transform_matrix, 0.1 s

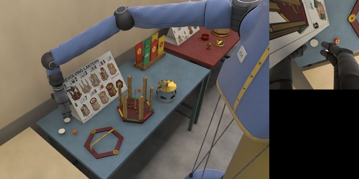R 952 -342 92, -1 1 -100, -37 93 1, 44, tips 0 -34 177, 15 32 178, -15 32 178. Base. Camera 629 644 1078, -7 -76 -65, -100 9 0
matrix: -0.930 -0.368 -0.009 0.952 -0.369 0.930 0.010 -0.342 0.005 0.012 -1.000 0.092; gripper: 0.044; thumb: 0.000 -0.034 0.177; index: 0.015 0.032 0.178; middle: -0.015 0.032 0.178
base: 0.000 0.000 0.000

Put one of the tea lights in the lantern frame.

matrix: -0.933 -0.361 -0.001 0.952 -0.361 0.933 0.004 -0.343 -0.001 0.004 -1.000 0.071
